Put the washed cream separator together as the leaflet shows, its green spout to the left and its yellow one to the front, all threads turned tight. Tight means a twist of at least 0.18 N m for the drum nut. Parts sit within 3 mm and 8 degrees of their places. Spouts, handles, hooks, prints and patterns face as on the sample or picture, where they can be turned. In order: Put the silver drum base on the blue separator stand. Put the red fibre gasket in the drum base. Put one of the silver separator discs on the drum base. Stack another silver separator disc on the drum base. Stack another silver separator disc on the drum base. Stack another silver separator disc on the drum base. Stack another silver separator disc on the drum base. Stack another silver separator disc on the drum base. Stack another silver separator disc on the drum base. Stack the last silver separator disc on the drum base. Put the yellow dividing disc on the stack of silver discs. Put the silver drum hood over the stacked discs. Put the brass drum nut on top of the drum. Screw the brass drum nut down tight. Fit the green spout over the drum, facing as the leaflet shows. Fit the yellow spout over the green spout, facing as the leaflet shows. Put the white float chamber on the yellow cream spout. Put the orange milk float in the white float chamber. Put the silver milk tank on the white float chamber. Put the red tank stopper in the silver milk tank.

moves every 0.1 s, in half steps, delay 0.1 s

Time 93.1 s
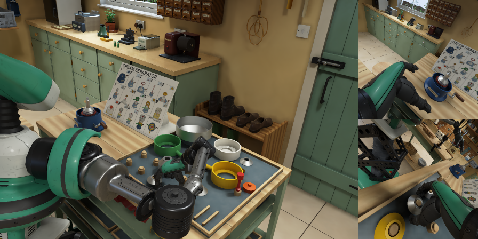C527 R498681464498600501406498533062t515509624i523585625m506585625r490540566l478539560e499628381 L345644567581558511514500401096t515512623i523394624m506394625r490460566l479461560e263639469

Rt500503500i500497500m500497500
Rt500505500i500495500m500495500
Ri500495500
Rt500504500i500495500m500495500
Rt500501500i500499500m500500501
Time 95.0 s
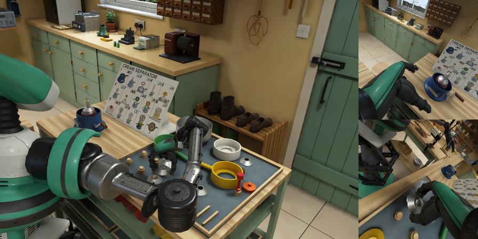C527 R490664473498600500408498540053t515512625i524580625m506580625r490541561l479540555e502627385 L345644567581558511514500401096t515512623i523394624m506394625r490460566l479461560e263639469

R430466580500518500500
R427474582500518500500
R427478582500520500500t501505500
R427478584502522500500
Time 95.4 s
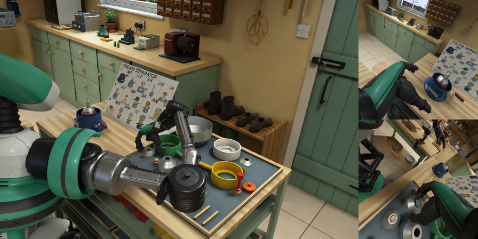C527 R475657491499600500414499552053t515512625i524580625m506580625r490541561l479540555e508626399 L345644567581558511514500401096t515512623i523394624m506394625r490460566l479461560e263639469

R427478584502522500500
R427478584500522500500
R427478584500524500500
R427478584502524500500e495484598
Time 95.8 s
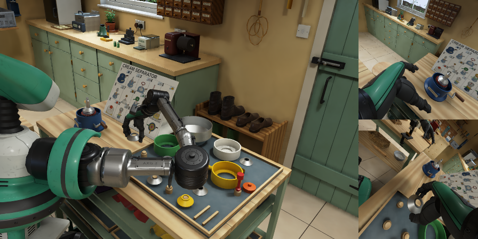C527 R457651511498600499425499567053t515513625i524580625m506580625r490541561l479540555e511624424 L345644567581558511514500401096t515512623i523394624m506394625r490460566l479461560e263639469

R427478584502524498500
R429478584502524498500
R429480586502524500500
R429478586502524500500
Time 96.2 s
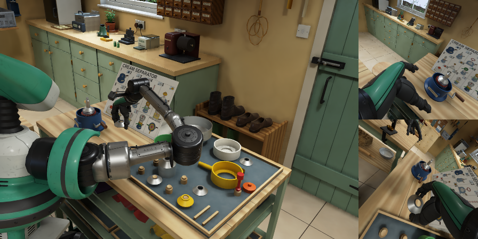C527 R442646530499600500438499578053t515513625i524580625m506580625r490541561l479540555e506619446 L345644567581558511514500401096t515512623i523394624m506394625r490460566l479461560e263639469

R427478586502524498500e449470596
R427480586502524498500e443468588
R429478586502522498500e433470586
R429480586500522498500e423474584
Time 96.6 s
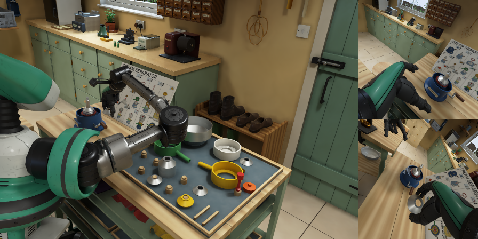C527 R426641548499600500452500588053t515513625i524580625m506580625r490541561l479540555e494613467 L345644567581558511514500401096t515512623i523394624m506394625r490460566l479461560e263639469

R429478586502522500500e418474575
R429480586502520500500e412478567
R429480586502518498500e398476565
R429488588502518498500e390480557
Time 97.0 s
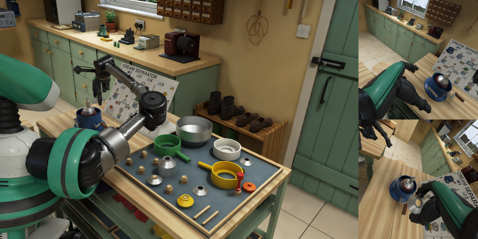C527 R410637566499600499465501594053t515513625i524580625m506580625r490541561l479540555e474608482 L345644567581558511514500401096t515512623i523394624m506394625r490460566l479461560e263639469

R429494586502516498500
R436510578502514498500
R448526566502512498500
R469534545
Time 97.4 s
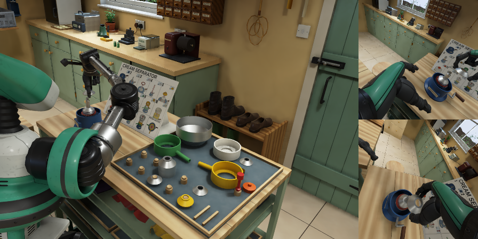C527 R397638581500600499474501597053t515513625i524580625m506580625r490541561l479540555e455607490 L345645567581558511514500401096t515512623i523394624m506394625r490460566l479461560e263639469

R487534522502504500500
R502522508
R504508502502502500500
hold
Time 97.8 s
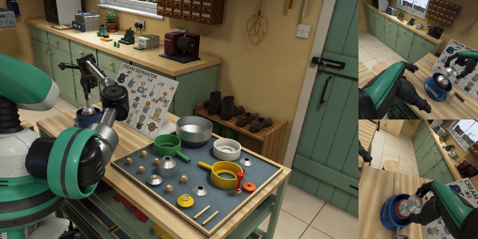C527 R394643585500600500477500597053t515513625i524580625m506580625r490541561l479540555e446610492 L345644567581558511514500401096t515512623i523394624m506394625r490460566l479461560e263639469

hold
hold
hold
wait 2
R500516498502500500500t500506499i499496500
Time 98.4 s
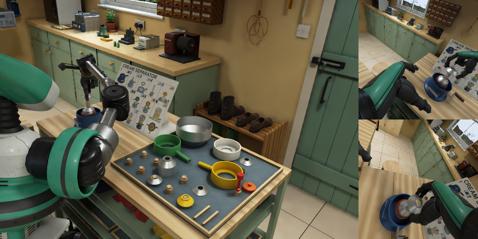C527 R394643585500600500477500597053t515513625i524580625m506580625r490541561l479540555e446610492 L345644567581558511514500401096t515512623i523394624m506394625r490460566l479461560e263639469

R502534498t500509499i499495500m500497500r499501498l500500498
R502538498502500500500r500500497
R500530500t501509499i499494499m500495499r500501497l500501498
R500522500r500501498l500501498
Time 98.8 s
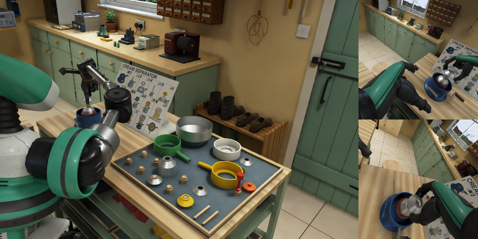C527 R395650585500600501477499597052t515513624i523580626m506580626r490541559l478540553e449613492 L345644567581558511514500401096t515512623i523394624m506394625r490460566l479461560e263639469

R500518500r500501498
R500528498e508504498
R500538498500500502500t500509499i500495500m500496499r499501498l500501499
R500534500t499505500i501496500m500496500
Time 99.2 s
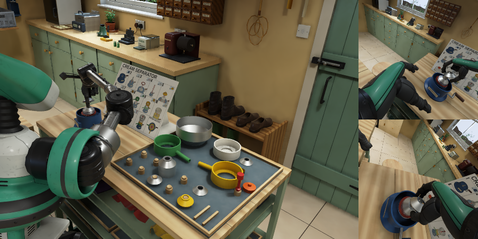C527 R394655585500600501477499597039t516521624i523575625m506576624r490542557l478541552e450615492 L345644567581558511514500401096t515512623i523394624m506394625r490460566l479461560e263639469

R500524500
R500512500t500498501i500502501m500501501r500499502l501499501
Rt500489501i500510501m500508501r501498506l501498505
Rt500484501i500514501m500512501
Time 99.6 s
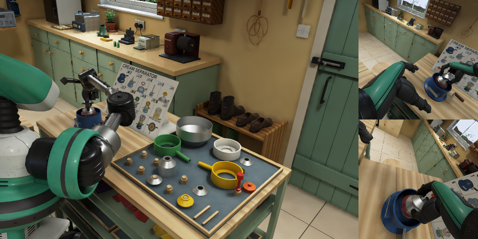C527 R394658585499600502477498597036t515523624i524573625m506574625r490542556l478542551e451616492 L345644567581558511514500401096t515512623i523394624m506394625r490460566l479461560e263639469

Rt499485500i500512500m500511500
Rr500500502l500500502
Rt500497500i500502500m500502500r500500502
Rl500500502
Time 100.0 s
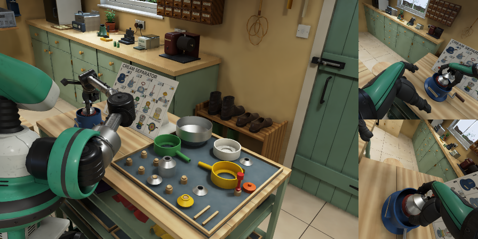C527 R394660585499600501477498597067t515506624i523588626m506588625r490541562l478540556e451617492 L345644567581558511514500401096t515512623i523394624m506394625r490460566l479461560e263639469

Ri500499500r500500502
Rr500500502
Rl500500501
Rr500500502
Rl500499501
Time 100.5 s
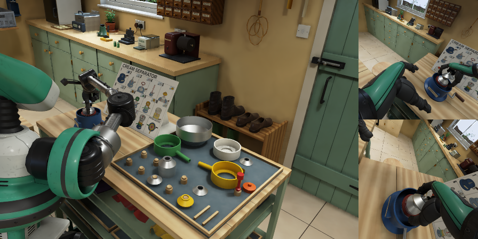C527 R394660585499600501477498597067t515506625i523587626m506587625r490541565l478540558e451617492 L345644567581558511514500401096t515512623i523394624m506394625r490460566l479461560e263639469

R500494498l501499501
R500474500
R502446500t500501500m500498500
R504418496500498498500t500503500
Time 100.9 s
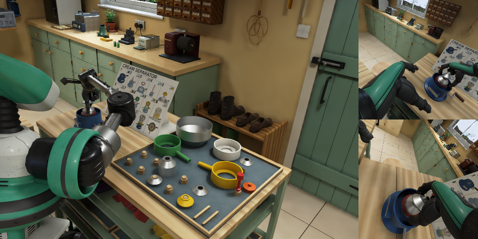C527 R394658585499600501477498597067t515506625i523587626m506587625r490541566l479539560e451616492 L345644567581558511514500401096t515512623i523394624m506394625r490460566l479461560e263639469

R510404486500496498500t500512500i500495500m500494499r500500498l500500498
R531422461500492500500t500499500i500502500m500499500r500499500l500499500e549464481
R554454436500490500500t500509499i500495499m500495499r500500499l500500499e593472469
R570486420500488500500t500496499i500500499m500502500r499500501l500500501
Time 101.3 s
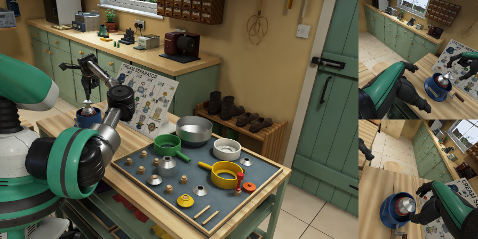C527 R399639580499600502473498596059t515511625i523586626m506583625r491540566l479539559e460607488 L345644567581558511514500401096t515512623i523394624m506394625r490460566l479461560e263639469

R573508414498484500500
R571522414498482500500
R569528416498482500500
R569532416498482500500
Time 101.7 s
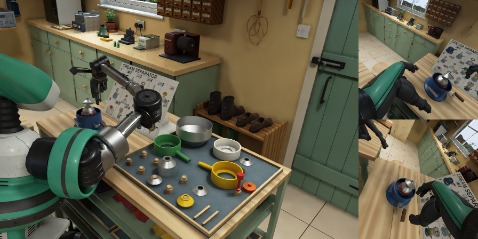C527 R412640564500600502464498593060t515509624i523585625m506585625r490540566l479539559e478609480 L345644567581558511514500401096t515512623i523394624m506394625r490460566l479461560e263639469

R569532416496480500500e580526428
R569534416496480500500e574524420
R569534416498478500500e567526416
R569532416498478500500e559528412
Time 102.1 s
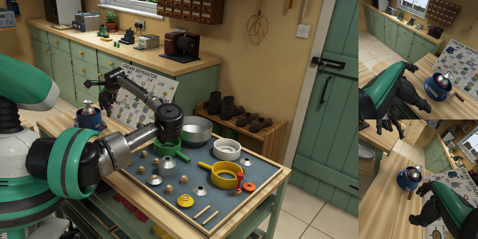C527 R427647547500600502452498587061t515509624i523585625m506585625r490540566l479539560e496615464 L345644567581558511514500401096t515512623i523394624m506394625r490460566l479461560e263639469

R569534416496478500500e551528408
R569532416498478500500e543524401
R569534416498478500500
R569534416498478500500
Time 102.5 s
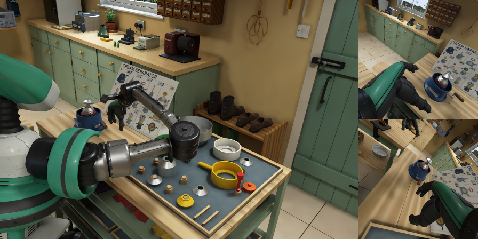C527 R441653529500600502438498579061t515509624i523585625m506585625r490540566l479539560e507621444 L345644567581558511514500401096t515512623i523394624m506394625r490460566l479461560e263639469

R569534416498478500500
R569532418498480500500
R569532418496480500500
R569532416496480500500
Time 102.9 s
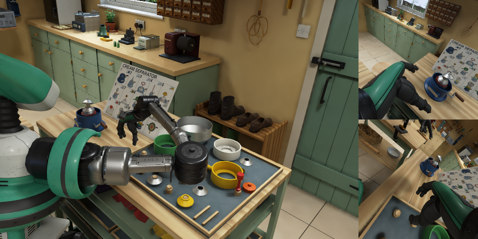C527 R458661509500600502426499567061t515509624i523585625m506585625r490540566l479539560e511625416 L345644567581558511514500401096t515512623i523394624m506394625r490460566l479461560e263639469

R567532416498482500500
R569532418498484500500e481512405
R569532418498486500500
R562530424498488500500
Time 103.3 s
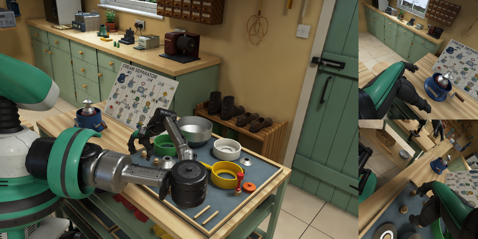C527 R472668491500600501418499557061t515509624i523585625m506585625r490540566l479539560e507627395 L345644567581558511514500401096t515512623i523394624m506394625r490460566l479461560e263639469

R556526432498490500500
R542520449498492500500
R527514469
R514508484498498500500
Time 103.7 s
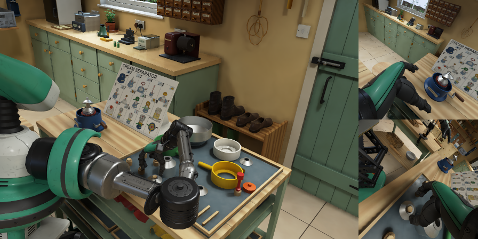C527 R482672479500600501414499552061t515509624i523585625m506585625r490540566l479539560e502627386 L345644567581558511514500401096t515512623i523394624m506394625r490460566l479461560e263639469

hold
hold
hold
hold
hold
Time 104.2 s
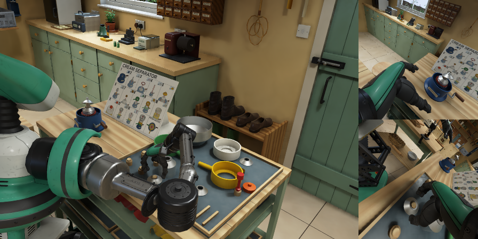C527 R484673477500600500414500551061t515509624i523585625m506585625r490540566l479539560e502627385 L345644567581558511514500401096t515512623i523394624m506394625r490460566l479461560e263639469

hold
R498474502500502500500t500507500i500494500m500495500
R492448508500504500500t500512500i500488500m500489500
R477432527500508500500t500507501i500492501m500492501
R458430549500510500500t500507500i500497500m500498500r500500499l500500499
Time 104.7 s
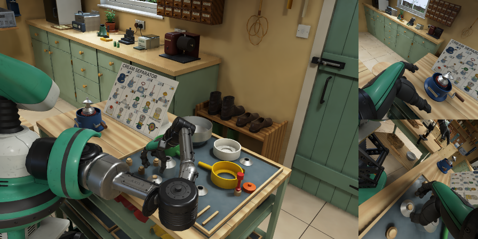C527 R482664479500600500416500554043t515518624i523575625m506576625r490540566l479539560e503626387 L345644567581558511514500401096t515512623i523394624m506394625r490460566l479461560e263639469

R446440566500514500500t500499500i500499500m500499500r501500500l501500500
R438454576500516500500t500503500i500497500m500496500
R434466578500518500500t501508499i500494500m500494499r500500499l500500499
R432472580500520500500t500501500i500499500m500498500r499500500l500500501
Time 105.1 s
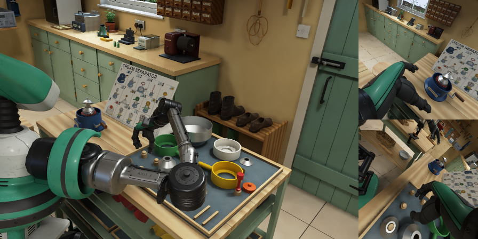C527 R470654493500600500421500561039t515520624i523574625m506574625r491540566l479539559e508625399 L345644567581558511514500401096t515512623i523394624m506394625r490460566l479461560e263639469

R431476582502522500500t500505499i500497499m500497499l500500501
R431480582502522500500t499498500i500501500m500501500l500500501
R431482582502524500500
R431482584502524500500m500501501e489484608
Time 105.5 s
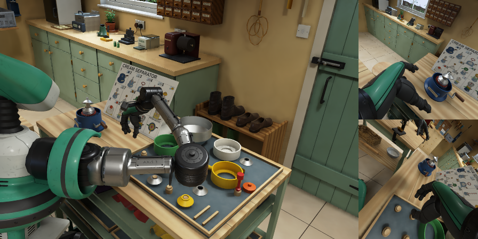C527 R454649513500600500433500575034t515523624i523572625m506572625r490540566l478539560e511623427 L345644567581558511514500401096t515512623i523394624m506394625r490460566l479461560e263639469

R431482584502524500500e481478603
R431482584502524498500
R431482584502526498500
R431482584502526500500
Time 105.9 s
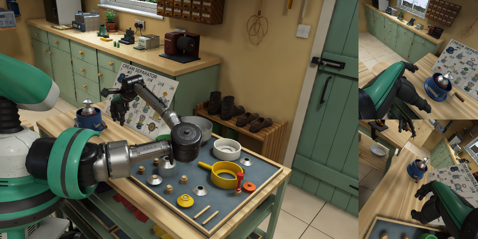C527 R441645529500600499446501584036t515522624i523572625m506572626r490540566l478539560e507620444 L345644567581558511514500401096t515512623i523394624m506394625r490460566l479461560e263639469

R431482582502524500500
R431482582502524498500
R433482584502524498500e429468582
R433482586502524500500
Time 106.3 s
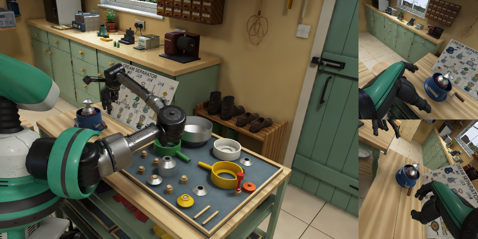C527 R426641547500600499462501592036t515522624i523572625m506572626r490540566l478539560e495615465 L345644567581558511514500401096t515512623i523394624m506394625r490460566l479461560e263639469

R433482586502522500500
R433484584502522498500
R433486584502520498500
R431490586502518498500
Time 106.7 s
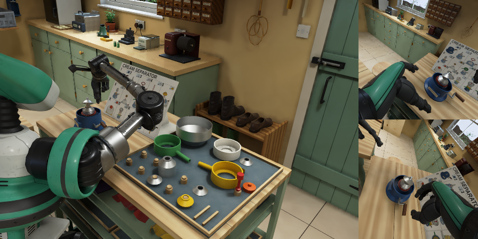C527 R411637565500600499477501597036t515522624i523572625m506572626r490540566l478539560e477610481 L345644567581558511514500401096t515512623i523394624m506394625r490460566l479461560e263639469

R431500586502518500500
R435514582502516500500
R454538563504512498500e409506521
R473554539504508498500
